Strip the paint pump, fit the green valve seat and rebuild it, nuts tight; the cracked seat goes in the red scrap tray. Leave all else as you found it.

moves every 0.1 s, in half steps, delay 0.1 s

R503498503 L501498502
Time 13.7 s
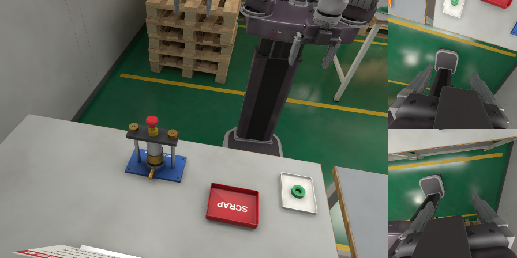C545 R506588477499600500401499512094e556497512 L598605432500600500401500511094e635510477

B501498500
B504493499
B508486499
L498500500 B512478498
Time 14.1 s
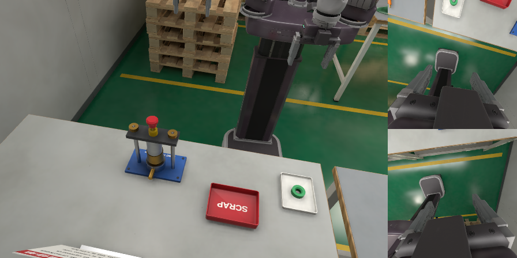C545 R505588477499600500401499512094e554497512 L597605432500600500401500511094e634510477

B515471497
B518464497
B522459497
B525453496
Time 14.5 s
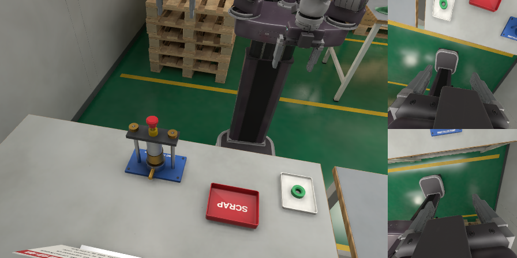C545 R490588472499600500401499513094e542497507 L582605426500600500401500511094e621510472

B527449495
B528445495
B530442495
B532440494
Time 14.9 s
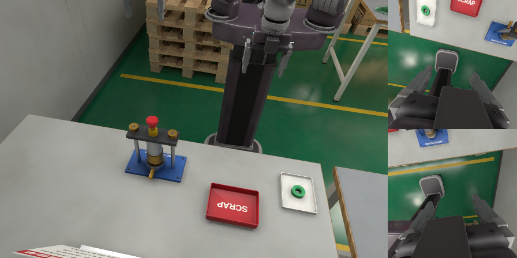C545 R461588464500600500401500515094e511497497 L552605416500600500401500513094e590510460

B533438494
B532437494
R502498500 B532437495
B532439495
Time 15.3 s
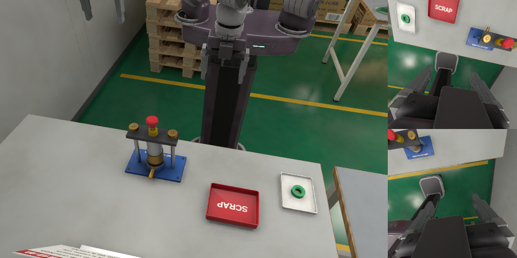C545 R434588456500600500401500516094e489497491 L525605408500600500401500515094e567510453

B532441494
B530444494
B528447495
B525452496
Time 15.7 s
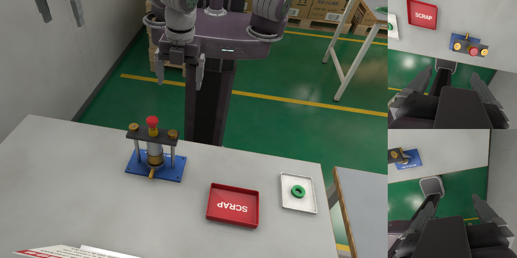C545 R403588448500600500402500518094e455497481 L493605398501600500401501516094e533510441

B522457496
B520462497
B517469497
B513475498
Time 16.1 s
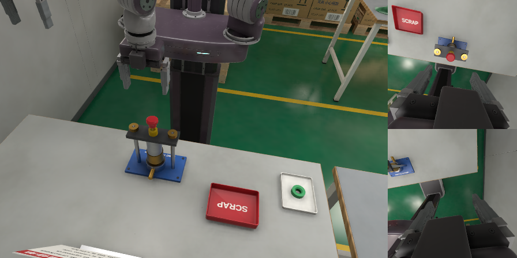C545 R386588444500600500402500519094e441497477 L475605393501600500402501517094e518510436

B509483498
B505490499
hold
hold
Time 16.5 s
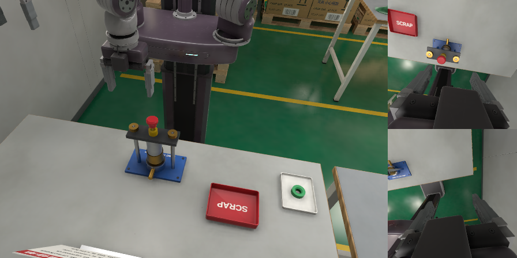C545 R379588443500600500402500519094e432497474 L468605391501600500402501518094e509510434

hold
hold
hold
hold
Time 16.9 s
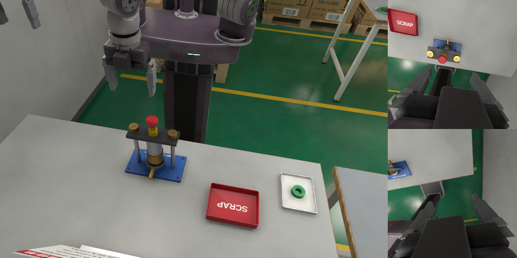C545 R379588443500600500402500519094e431497474 L468605391500600500402500518094e508510433

hold
hold
hold
hold
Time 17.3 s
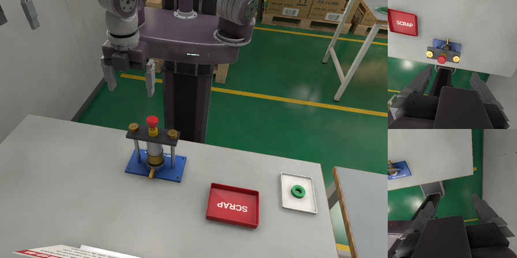C545 R379588443500600500402500519094e431497474 L468605391500600500402500518094e508510433

R510508492500498500460 L508510502500506500462
R521522481500494500460 L514524503500514500500
R537538466500488500460 L523536506500524500500
R551552453498482500488 L527542507500532502500
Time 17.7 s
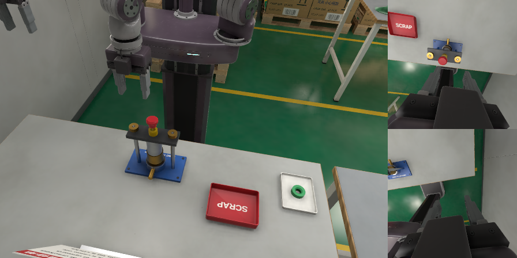C545 R383593438500600501401500515049e431497472 L470610392501600500404501528056e508511432

R559560445498476500500 L529546507500534502500
R562562441500474500500 L525544506500534500500
R562564441500474500500 L523542506500534500500
R559566443498472500500 L521544505500534500500
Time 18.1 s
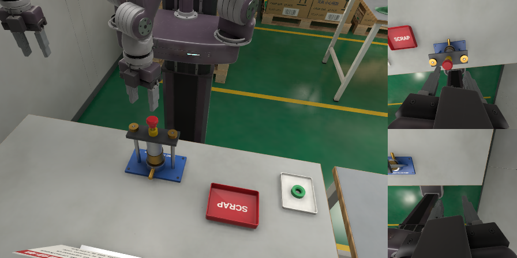C545 R394605427500600501400500499046e429500465 L475619392500600500413500549056e508513430

R559566443496470499500 L519548505500532500500
R562564441498472500500 L519550507500532500500
R562564441498472500500 L513548505498524500500
R562564441498474500500 L508544502498514500500
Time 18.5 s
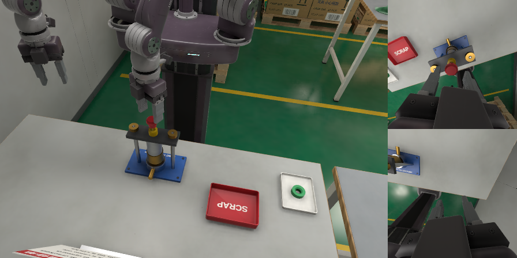C545 R407620414500600501402500478046e428506451 L479630393500600500427500569056e506517426

R559564443498476500500 L503534503500506502500
R557558446498478500500 L503524503500502502500
R545544460496484499500 L503512503
R529528474496490499500
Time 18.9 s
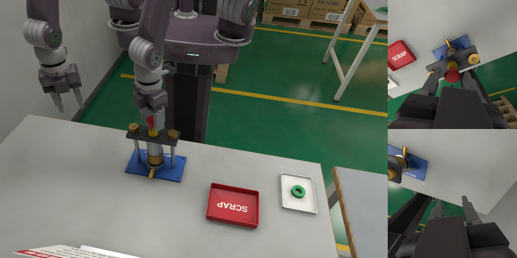C545 R419634401500600501408500461046e432517435 L479637393500600500430500572056e504522423

R513512489
hold
hold
hold
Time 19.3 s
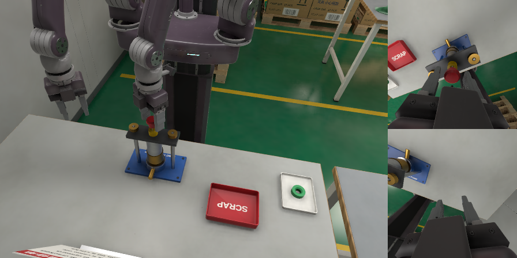C545 R421636400500600500409500459046e432518433 L479637394500600500430500572056e504521423

hold
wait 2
R503496503
L503496503
R503496503
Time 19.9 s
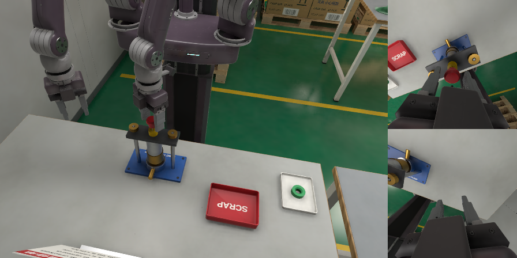C545 R421636400500600500409500459046e432518433 L479637393500600500430500572056e504521423

hold
hold
L501500502500500500460
L501498502500500500460
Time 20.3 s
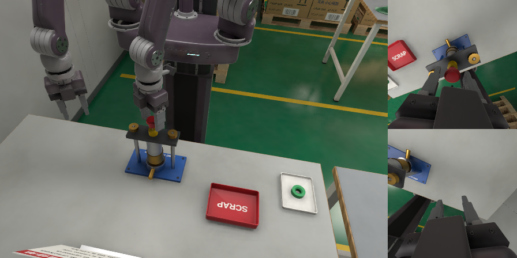C545 R421636400500600500409500459046e432518433 L479637394500600500430500572035e504521424

L502498500500500500465
R501496502 L502496500
R501494502 L501480502
R501494502 L501464502
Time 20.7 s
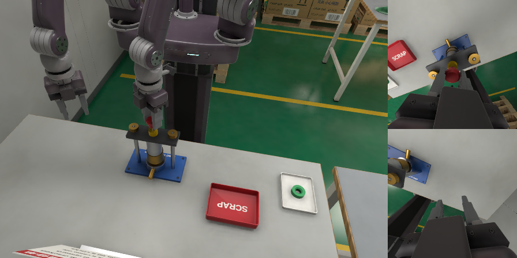C545 R421635400500600500409500459046e432517434 L479635393500600500430500572034e505520424

R503490503 L501452502
R503484503 L501448502
R510480502502500500500 L501458502
R516478500 L502468500
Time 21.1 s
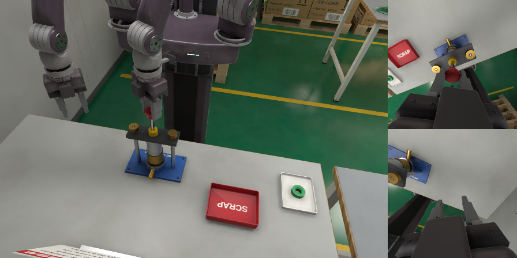C545 R421633400500600500409500459046e433516434 L479626394500600500430500572034e507516427

R529474499 L502468500
R543474500 L506458501500502500500
R558476500 L525484508500506500500
R566478498 L543510511500510500500
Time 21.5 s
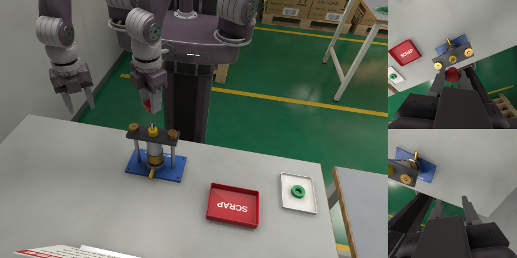C545 R428628399500600500409500459046e437513437 L480620394500600500431500572034e510512430

R573480495 L561540511500518500500
R580482495 L573562514500526500500
R585486496 L579574515500530500500
R592488496 L581578516499532498500
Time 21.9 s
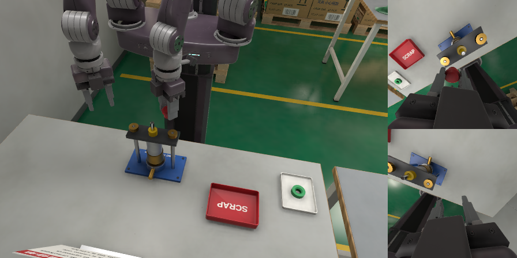C545 R444624398499600500409500459046e446511439 L493630396499600500443499582034e513513428

R596492495 L578578517499534498500
R600500494 L574580516498536500500
R601518492 L572582516498536500500
R595538492 L572584516500538500500
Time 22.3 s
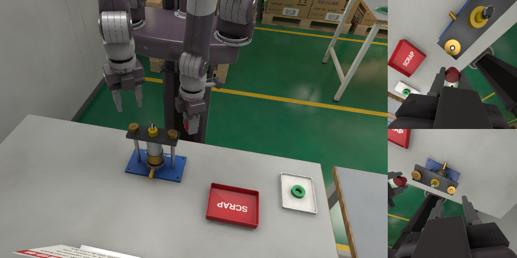C545 R467625396499600500409499459046e459512437 L512651400500600500469500595034e518525414

R570562492 L570586515500536500500
R545582495 L567586514500534500500e539582442
R523578497e518536469 L559590510498534500500e539590450
R508562502e515542465 L553592511498532500500
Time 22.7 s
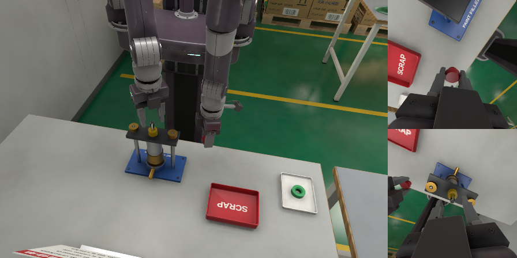C545 R478640394500600501409500459046e468523429 L526670402500600501496499600034e526543402

R499544504 L539590510498526500500
R498528501 L525580506498520500500
R497514503 L511560505498512500500
L503536503
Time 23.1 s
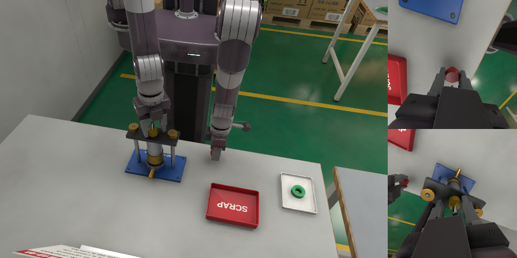C545 R478647394500600501409500459046e469528425 L533687404499600501511499599034e531561396

L499514504498502500500
hold
hold
hold
hold
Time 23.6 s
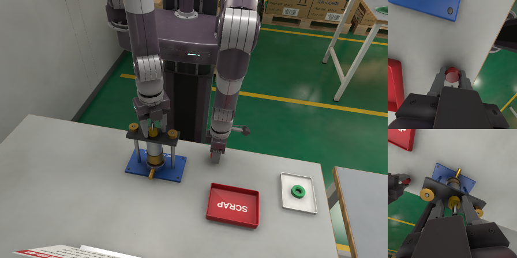C545 R478647394500600500409500459046e469528425 L533689404500600500512500599034e531563395

hold
hold
R498500501 L496500501
hold
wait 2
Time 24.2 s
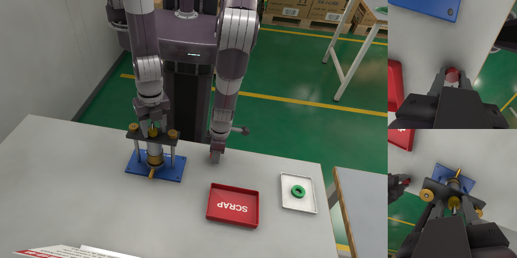C545 R478647394500600500409500459046e469528425 L532689404500600500512500599034e530563395

R496498501 L500500500500500500522
R492498500500500502460
R494498501500500502460
R498498501498500500460
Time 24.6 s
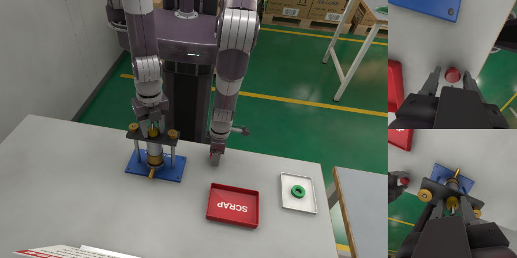C545 R477647394499600500409500459027e468528425 L532690403500600500512500599056e530563395

hold
L498496501
L498484501
R499496504 L500464502500504500500
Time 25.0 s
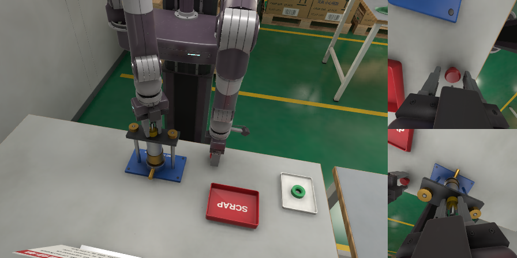C545 R477647394500600500409500459027e468528425 L532688403500600500512500599056e530561396

R499484504 L497436503500514500500
R500468502 L494414501500522500500
R500448502 L488402499500528500500
R499434504 L480398497500532500486
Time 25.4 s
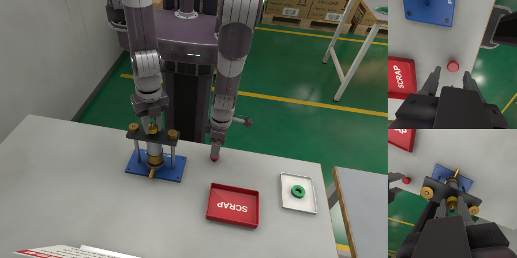C545 R477643394500600500409500459027e468525427 L531674403500600500524500597056e530550399

R497430505 L473400493500536500500
R493436504 L466404489500536498500
R471458507 L454410485502536499500
R447488514 L445418482502536500500
